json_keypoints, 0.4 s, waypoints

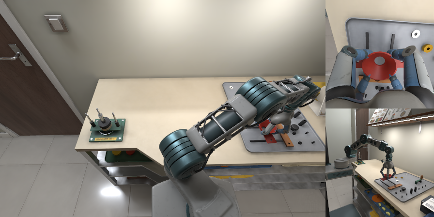R 397 -375 70, 0 -1 -100, 73 -68 1, 53, tips 0 -36 156, 36 0 156, 0 37 156, -36 0 156. Base. Head -3 52. Camera 16 159 734, 62 -3 -78, -5 -100 0
{"arm": {"points": [396.2, -374.5, 190.4, 369.7, -350.2, 70.2, 423.3, -400.4, 70.7], "thumb": [0.0, -35.9, 156.2], "index": [36.1, 0.0, 156.4], "middle": [0.0, 36.5, 156.2], "ring": [-36.4, 0.0, 156.1]}, "base": [0.0, 0.0, 0.000], "head": [-0.050, 0.899]}

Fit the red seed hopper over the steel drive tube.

{"arm": {"points": [407.2, -229.9, 237.6, 381.7, -215.4, 117.6, 433.0, -243.5, 117.6], "thumb": [0.0, -31.6, 154.4], "index": [27.1, 0.0, 153.8], "middle": [0.0, 27.8, 153.7], "ring": [-28.3, 0.0, 153.5]}, "head": [-0.049, 0.900]}
